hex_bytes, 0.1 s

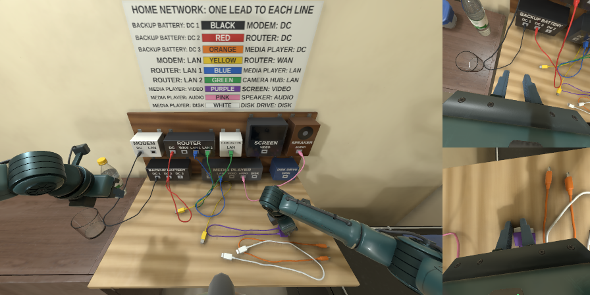R 255 573 318, 49 87 8, 16 0 -99, 18. L -318 369 299, 0 87 49, 100 0 1, 30. Base. Head 0 34. Camera 588, 0 56 83, 100 0 0

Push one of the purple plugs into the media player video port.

7FC800805800800800FFF800800800800800800BA5800800800800800
